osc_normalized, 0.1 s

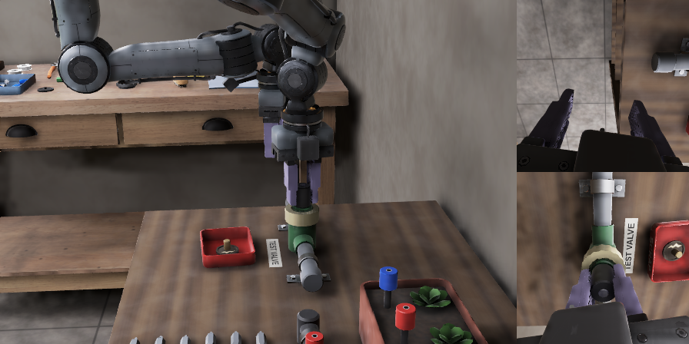R 434 31 107, 0 0 -100, -98 -18 0, 27. L 403 281 118, 0 0 -100, -20 -98 0, 70. Base. Camera 323 -1072 555, 3 94 -34, 100 -4 -2

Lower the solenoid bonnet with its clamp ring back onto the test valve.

[0.000, 0.000, 0.000, 0.000, 0.000, 0.000, -0.42, 0.000, 0.000, 0.000, 0.000, 0.000, 0.000, -0.49, 0.000, 0.000, 0.000]
